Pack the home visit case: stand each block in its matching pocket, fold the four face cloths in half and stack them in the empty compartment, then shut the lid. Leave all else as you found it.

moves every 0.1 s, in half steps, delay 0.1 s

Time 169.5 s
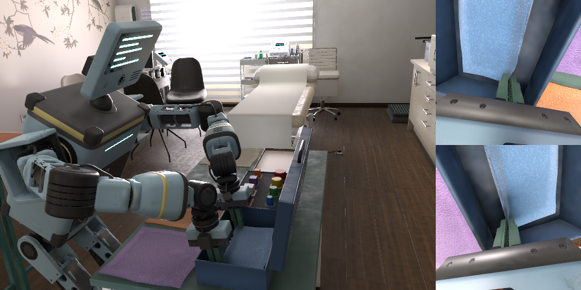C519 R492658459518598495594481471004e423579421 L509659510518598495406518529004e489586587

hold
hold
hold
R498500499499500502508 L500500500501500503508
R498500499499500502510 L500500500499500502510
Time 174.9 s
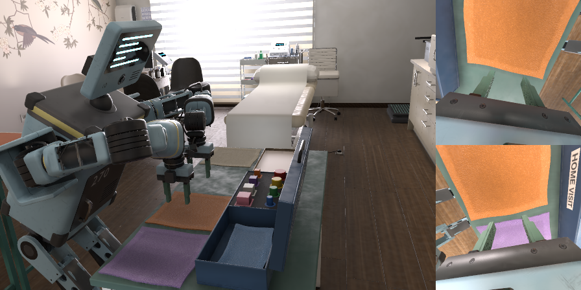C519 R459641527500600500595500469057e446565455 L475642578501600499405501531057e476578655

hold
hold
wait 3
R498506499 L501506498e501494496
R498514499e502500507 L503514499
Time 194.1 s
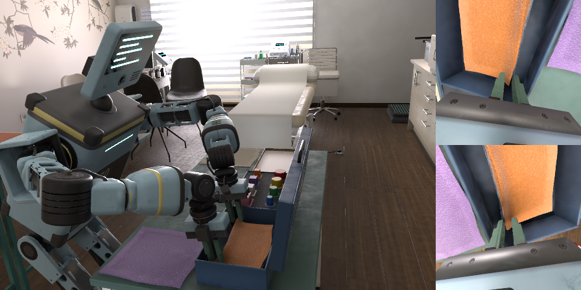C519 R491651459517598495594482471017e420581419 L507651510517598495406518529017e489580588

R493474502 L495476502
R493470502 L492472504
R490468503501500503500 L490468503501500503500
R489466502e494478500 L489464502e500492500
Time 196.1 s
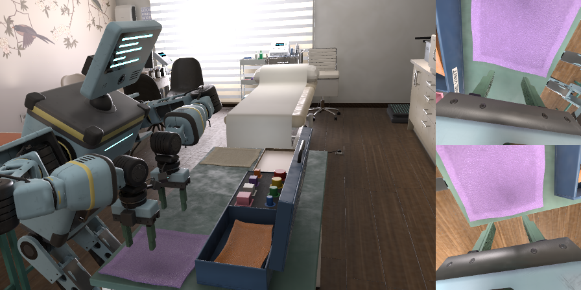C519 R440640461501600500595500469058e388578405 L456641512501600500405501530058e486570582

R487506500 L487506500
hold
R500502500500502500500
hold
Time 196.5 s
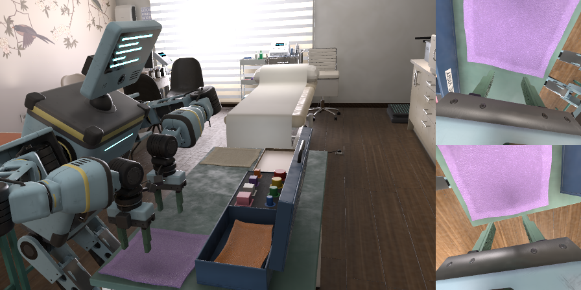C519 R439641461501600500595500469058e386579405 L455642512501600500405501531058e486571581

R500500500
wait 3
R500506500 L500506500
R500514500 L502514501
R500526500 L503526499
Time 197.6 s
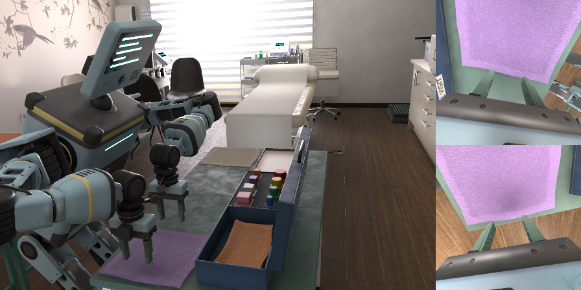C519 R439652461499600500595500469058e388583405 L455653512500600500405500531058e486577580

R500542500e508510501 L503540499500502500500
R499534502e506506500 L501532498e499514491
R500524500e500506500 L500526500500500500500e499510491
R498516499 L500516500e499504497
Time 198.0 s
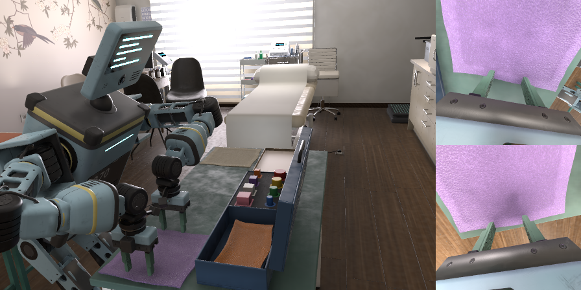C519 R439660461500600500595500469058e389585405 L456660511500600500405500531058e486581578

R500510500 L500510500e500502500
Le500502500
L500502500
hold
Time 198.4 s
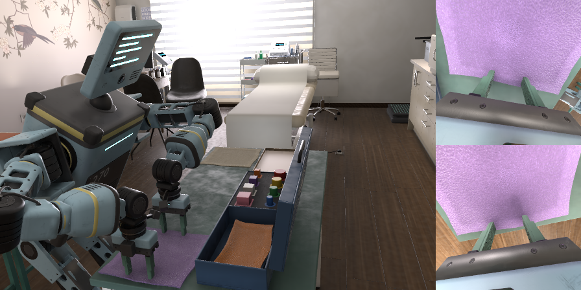C519 R439661461500600500595500469058e390585405 L456661511500600500405500531058e486581578

hold
R500502500 L500502500
R500504500 L500504500
R500504500 L500506500
R500504500 L500506500
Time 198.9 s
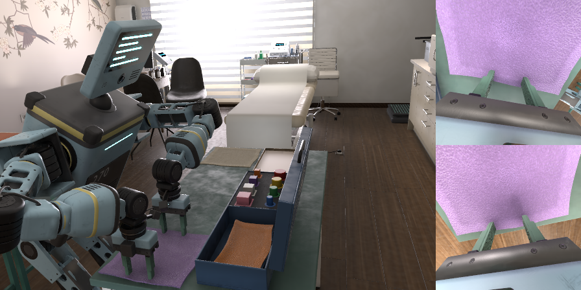C519 R439662461500600500595500469058e390585405 L456662511500600500405500531058e486582578

R500504500 L500506500
R500506500 L500506500
R500506500 L500506500
R500504500
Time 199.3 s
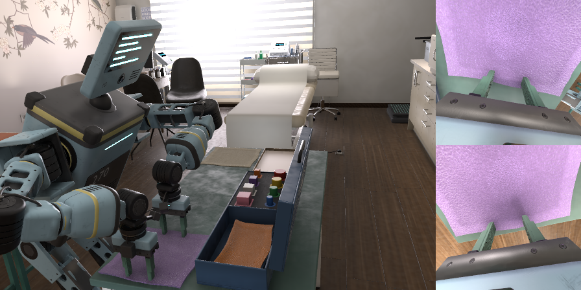C519 R439663461500600500595500469058e390586405 L456663511500600500405500531058e486583578

R500506500
L500506500
hold
hold
R500504500502500501492 L500506500500500500492
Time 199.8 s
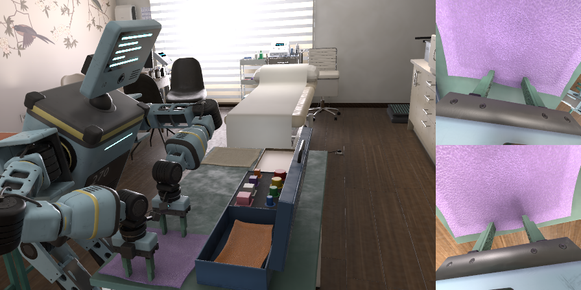C519 R439663461500600500595500469058e390586405 L456663511500600500405500531058e486583578

hold
R500506500 L499504502
hold
R500504500500500500490 L500506500502500501491
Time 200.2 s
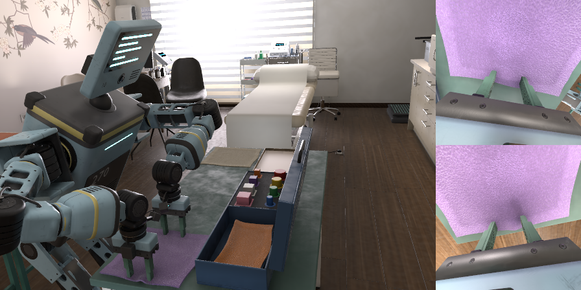C519 R439663461500600500595500469051e390586405 L456663511500600499405500531050e486582578

hold
R498506499500500500493 L499506502500500500491
hold
R498506499501500503490 L499504502502500501492
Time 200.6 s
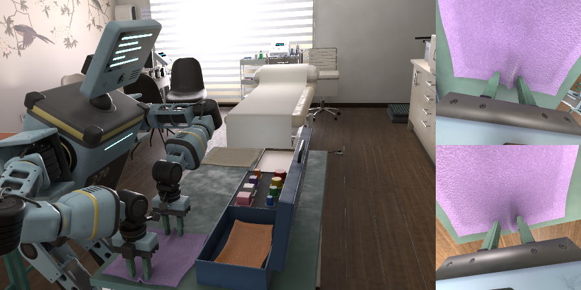C519 R439663461501600500595499469035e390586405 L456663511500600499405500531034e486583578

hold
L500506500
R498504499
R498506499500500500492 L500506500500500500490
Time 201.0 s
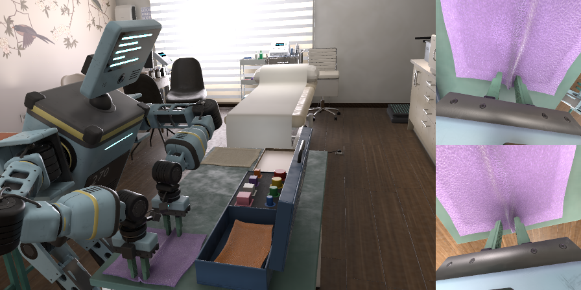C519 R439663461500600501595500469026e390586405 L456663511500600500405500531027e486583578

hold
R498504499499500502491 L499506502500500500491
hold
R498506499 L502504501
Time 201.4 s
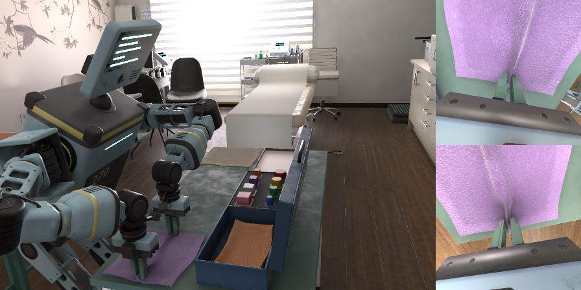C519 R439663461500600500595500469011e390586405 L456663511500600500405500531009e486583578

hold
R500500500500500500500 L500500500
hold
R500502500500500500497
hold
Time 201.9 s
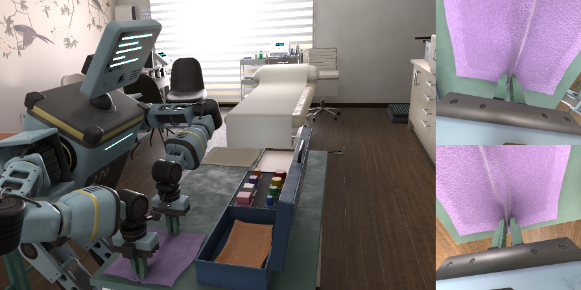C519 R439663461500600500595500469010e390586405 L455663511500600500405500531008e486582578

hold
R498502499 L500502500500500500495
R498504499 L500504500
hold
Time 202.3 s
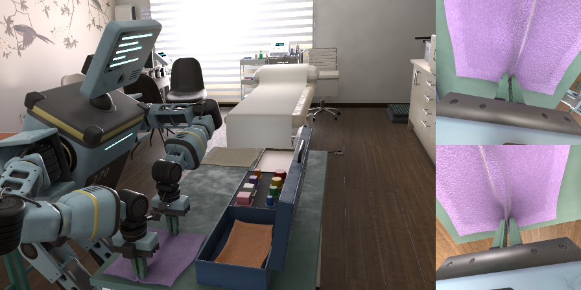C519 R439663461500600500595500469007e390586405 L455663511500600500405500531005e486583578

hold
R498504499 L500504500
hold
hold
R498504499
R498506499 L500506500
hold
R498504499 L500504500
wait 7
R498506499
hold
R498504499
hold
hold
hold
hold
hold
hold
R498506499
hold
R498504499
hold
hold
hold
hold
hold
R498506499
hold
R498504499
hold
hold
hold
hold
hold
R498506499
hold
hold
R498504499 L500506500
hold
L500504500
hold
hold
hold
R498506499
hold
hold
R498502499 L500502500
R498498499 L500498500
R498492499 L500492500
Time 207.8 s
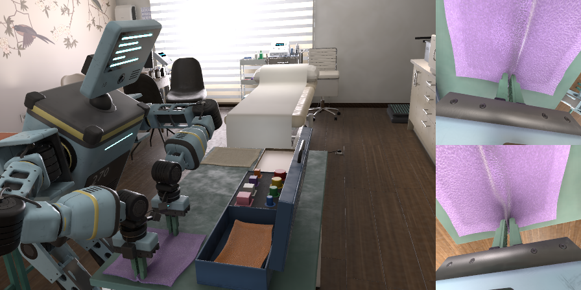C519 R439663461500600500595500469007e390586405 L455663511500600500405500531005e486582578

R498484499 L500484500
R500478500 L500476500
R502474501 L502474501
R502470501 L502470501
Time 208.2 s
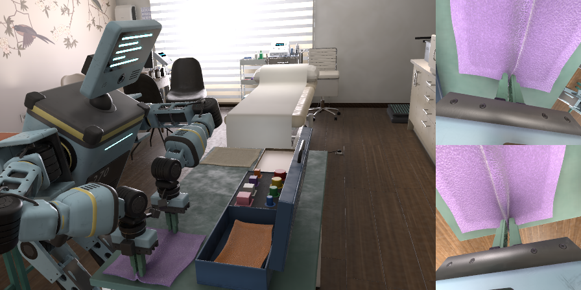C519 R439659461500600500595500469006e389585405 L455659511500600500405500531005e486580579

R500466500 L500466500
R501462498 L500464500
R502460501 L500460500
R502460501 L501458498
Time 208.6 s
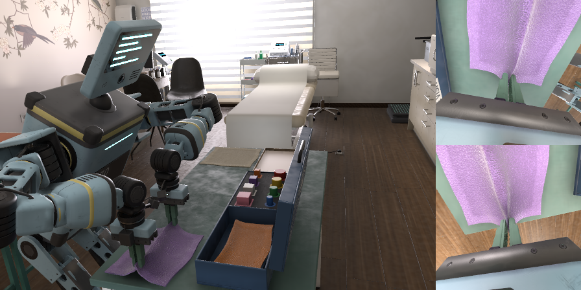C519 R439652461500600500595500469006e388583405 L456652511500600500405500531005e486577580

R503458499 L501458498
R501458498e495480502 L502458501
R500458500 L500458500
R502458501 L503458499
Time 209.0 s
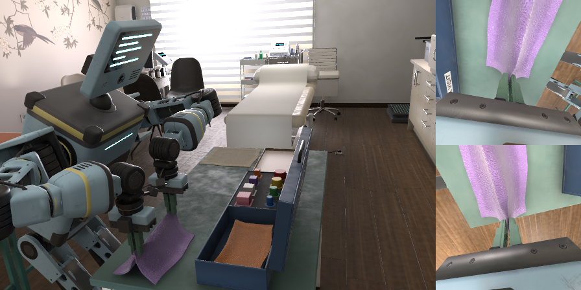C519 R439641460500600500595500469006e386578405 L456642511500600500405500531005e486570581

R503458499 L502458501
R506456502 L504456501
R507454505 L505456504
R509454505 L509454505
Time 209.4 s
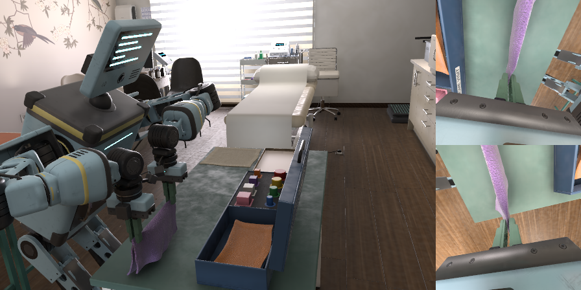C519 R440632461500600500595500469006e387575405 L456632511500600500405500531005e485566583

R513454506 L513452506
R516452510e519470511 L514452509
R516452510 L514454509e496474518
R514456509 L514458509e495474515
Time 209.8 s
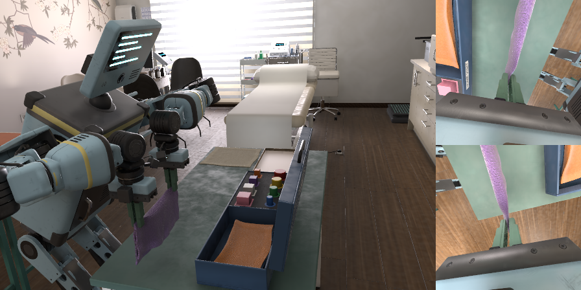C519 R443621463500600500595500469006e390569407 L459621513500600500405500531005e484561587

R510464508 L512462508
R509476505 L507474505
R508484503 L503484503
L502494501
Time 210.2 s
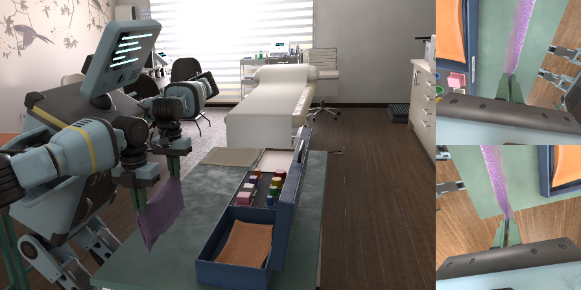C519 R445614464500600500595500469006e392566409 L461614515500600500405500531005e484558589

hold
L500500500
hold
hold
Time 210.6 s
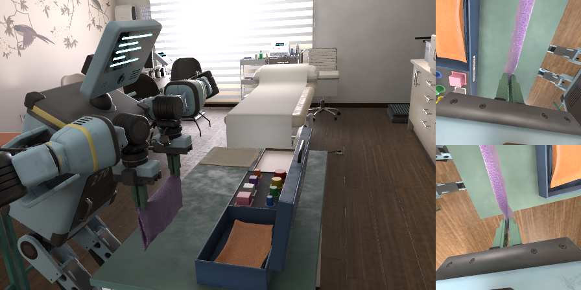C519 R445614464500600500595500469006e392566409 L461614515500600500405500531005e484558589

hold
hold
hold
hold
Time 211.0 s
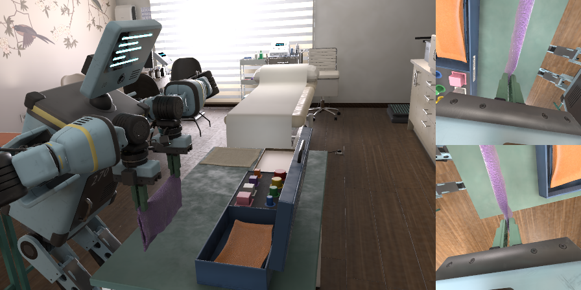C519 R445614464500600500595500469006e392566409 L461614515500600500405500531005e484558589

hold
hold
hold
hold
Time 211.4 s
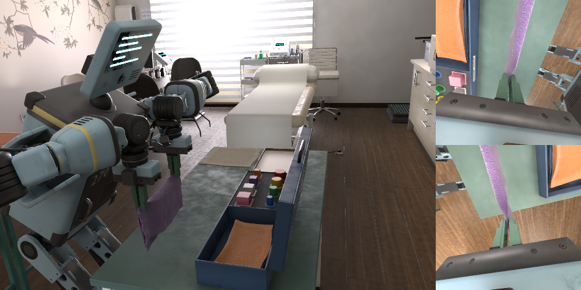C519 R445614464500600500595500469006e392566409 L461614515500600500405500531005e484558589

hold
hold
R508498501 L509500499
R519498500499500497500 L519498500499500497500
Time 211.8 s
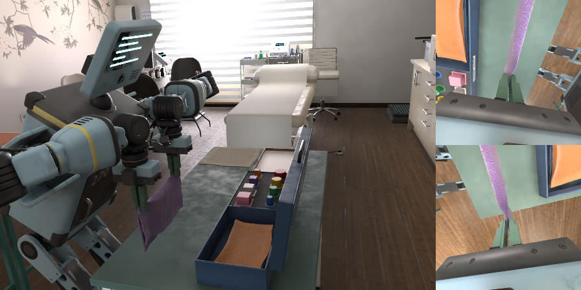C519 R445614464500600500595500469006e393566409 L461614515500600500405500531005e484558589

R534496499 L536496500498498495500
R549494498498500495500 L549494500498498493500
R562492498496498492500 L561494500498498493500
R570492499497498490500e540488518 L570492499496498492500
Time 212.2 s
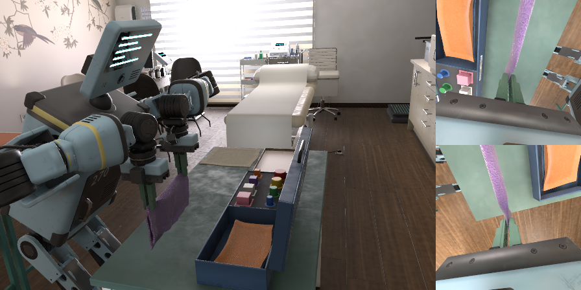C519 R454612464503600499595497470006e399565411 L470613515504600499405504530005e485558592

R573492498497500490500e540486520 L573492498497498490500
R572494495497500490500e538490519 L572492495497498490500
R566496493496498492500e536494519 L566494493499500491500
R565496491496498492500e532496518 L565496491499500491500
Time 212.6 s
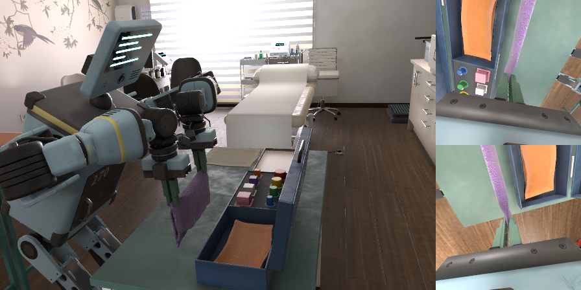C519 R470611463509600497595490470006e408563415 L486611514510599497405510529004e485559593

R561496489499500491500e528498516 L562498488496500492500
R560498487499500491500e525502513 L560498487496500492500
R558500486498500493500e526500516 L558498486498500493500
R558500486498500493500 L558500486498500493500
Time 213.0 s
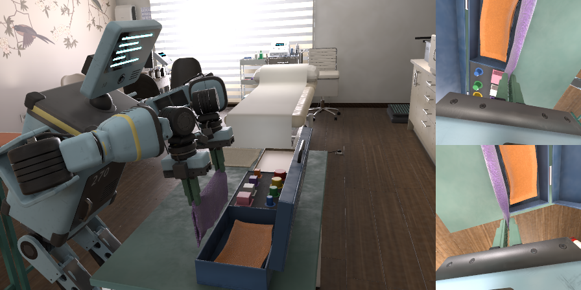C519 R483610461514599495595485471006e414563419 L500610512515599495406516529004e485560591

R558500486496500492500 L556502486496500492500
R554504485496500492500 L554504485496500492500
R550510485498500493500 L551510486498500493500
R547516487498500493500 L550514485498500493500
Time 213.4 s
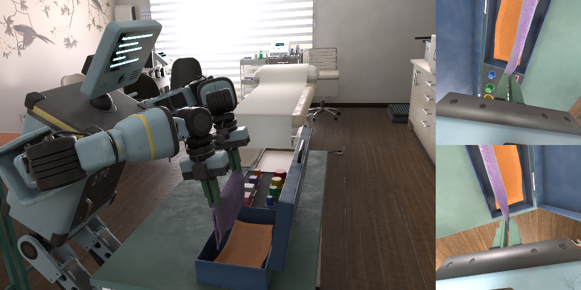C519 R496611458519598494594480471006e420564423 L512611509519598494406520529004e485563587

R544520488 L545518486498500493500
R543522487499500496500 L543522487
R543522487498500495500 L541522487498500495500
R540524489 L541524487
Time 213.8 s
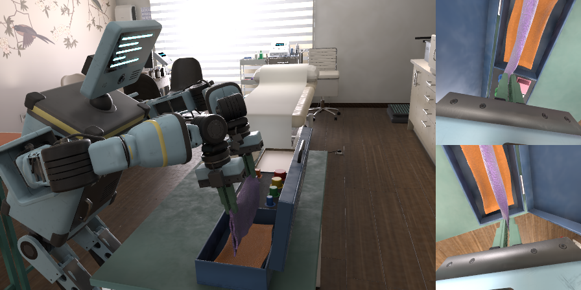C519 R506615455522597493593477471006e425567426 L522616506522597493407523528004e485567582

R536526489499500497500 L537524490499500496500
R533528490499500496500 L533526490
R529528491 L529528491
R524530491e515508512 L524528491
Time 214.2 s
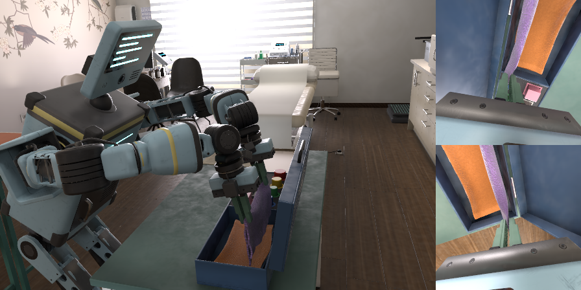C519 R514621453524597492592474472006e429571428 L530621503524597493408525528004e484572577

R519528494 L520528492
R514524496 L514526496
R504524499 L504524499
R495520502 L496520501499500497500
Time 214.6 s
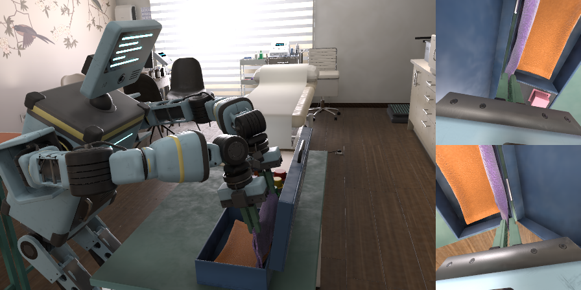C519 R517627452524597492592474472006e431572430 L533627502524597493408525528004e484575575

R486518504501500498500 L488518504
R482516504499500497500 L483518507499500497500
R481516506499500497500 L481516506499500497500
R478516507499500496500 L477516507499500497500
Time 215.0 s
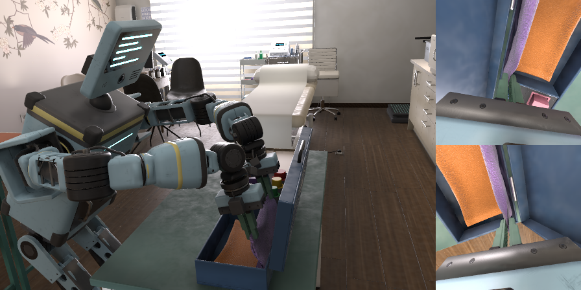C519 R514631452526596491592473472006e429574427 L531632503526596492408528528004e486576579

R477518507 L477516507499500496500e506492519
R477516505499500497500 L478516507499500496500
R478516507499500497500 L478516507499500497500
R478518507499500496500 L478518507497500497500
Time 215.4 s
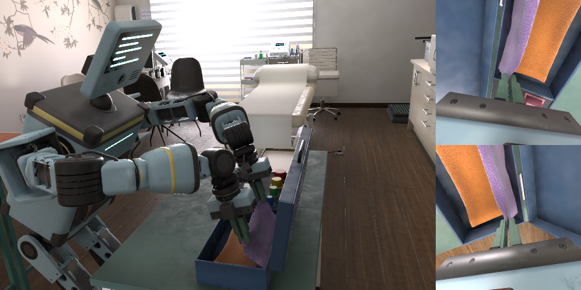C519 R509635454529595491591470472006e425575424 L526635505529595491409530528004e487575583

R478520507499500496500 L478520507498500495500
R477520505499500496500 L478520507499500496500
R479520505499500496500 L479520505499500496500
R479520505498500495500 L478520507498500495500
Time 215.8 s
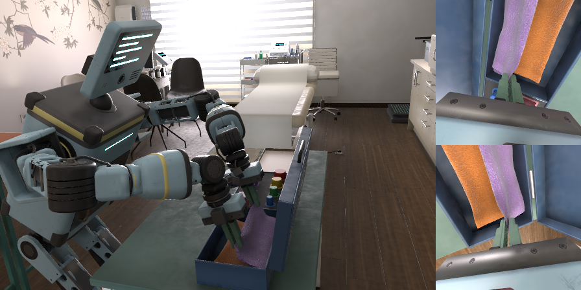C519 R505639455531594490590467472006e423576421 L522639506532594490410533528004e488575586

R478520507498500495500 L478520507498500495500
R478518507499500496500 L479518505499500496500
R479518505499500496500 L481520506499500496500
R481520506498500495500 L481520506498500495500
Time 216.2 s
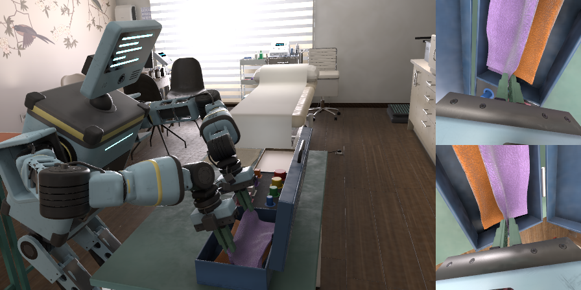C519 R500644457535593489589463472006e419578418 L516644507536593489411537527004e489576589

R481520506 L481518506498500495500
R482518504499500496500 L483518507499500496500
R483518505499500496500e488502492 L483520505499500496500
R483518505499500496500e493504495 L482518504498500495500
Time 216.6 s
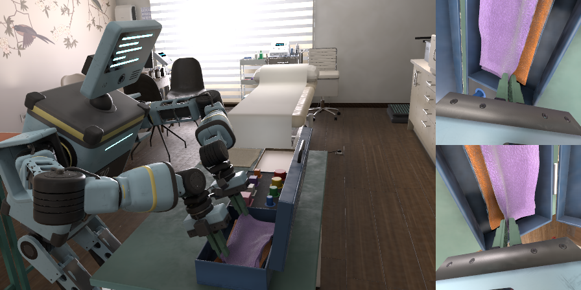C519 R496648458539591488587460473006e417580417 L512648509539591488413541527004e489577590

R485516505498500495500e493502495 L483516505498500495500
R485514505e495506496 L488514504499500496500
R490508503 L493510502
R494508500500500500500 L495508502
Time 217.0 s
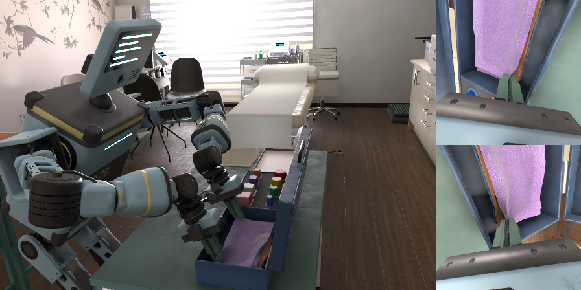C519 R493651459541590487586457473006e416581416 L509652510542590487414544526004e489578590

L497500501
R499502502
hold
hold
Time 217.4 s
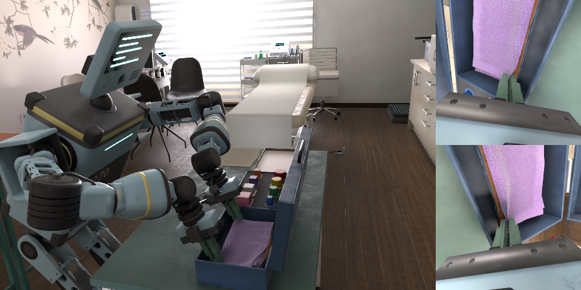C519 R492652459541590487586457473006e416581416 L509652510542590487414544526004e489578590

hold
R500498500500500500497 L500500500501500498508
R500498500500500500503 L500500500500500500510
R500498500 L501498498500500500504
R500496500501500498506 L501496498
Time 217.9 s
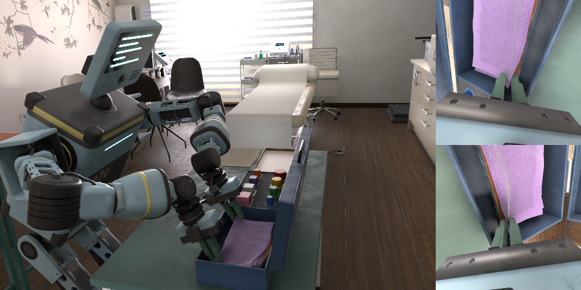C519 R492652459541590487586457473008e416581416 L509652510542590487414544526014e489578590

hold
R502494501 L498496499500500500507
R500490500499498502500 L497492501
R497486501 L495488502499500502500
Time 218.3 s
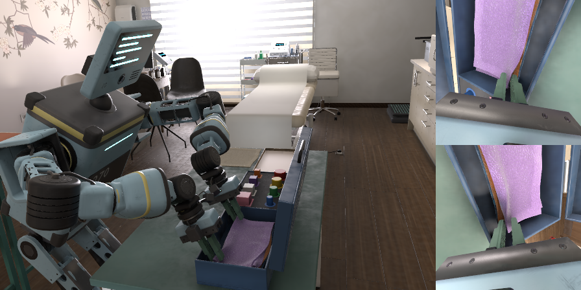C519 R492650459542590487586456474014e415581415 L508651510542590487414544526016e489577590

R495484502501500503500 L495484502501500504500
R493482502502500505503 L493480502502500505500
R491478501502500507500 L492478504502500505500
R489476502502502507500 L490474503502500507500e497478501
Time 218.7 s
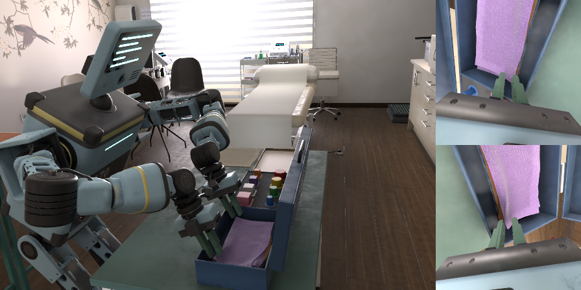C519 R491646460539592488588460474017e414579415 L507646510539591488413541527016e489575591

R485472505503500510500 L486470504503500510500e497478501
R483466505502500511500 L482468504504500512500
R478466507504500514500 L478468509505500515500
R473466512505500517505 L472466514505500517507
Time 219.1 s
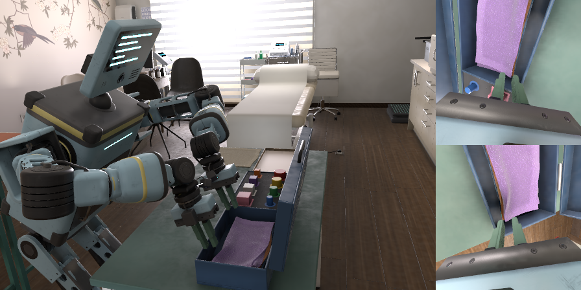C519 R488640461532594490590466473017e414575415 L503640511532594490410533528016e489572592

R459470520506500519500 L459470522505500517500
R446478532506500519507 L446478532506500519509
R439484540505500517500 L441484541506500519500
R441490549505500517507e504484506 L441490549505500517506
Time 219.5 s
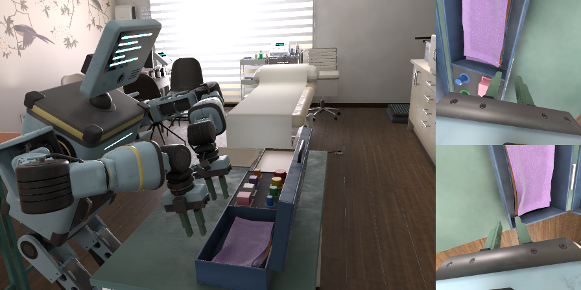C519 R476634467518598495594481472029e413572415 L492634518517598494406518529030e489569597

R450496559504502514500e518482515 L450496559504500512500
R464500568502502511507 L463502570505498510507
R476502574503500510500 L474504576503500510500e500494568
R481506578504500508507 L481504578502500507507
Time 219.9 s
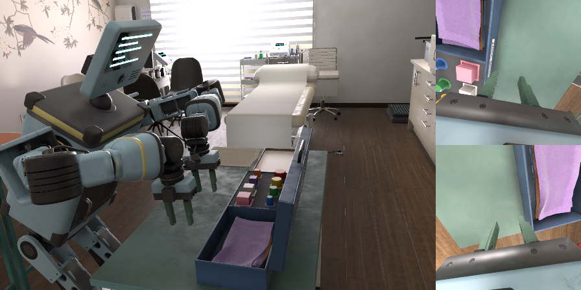C519 R468633480510599497595490471043e417569419 L484634530510599497405511529043e489568606

R481508578502500507500 L481506578504500508500
R481506580502500507506 L481508578504500508506
R483504579502500505500 L483506579502500507500
R483506579502500505500e547492553 L485506579502500507500
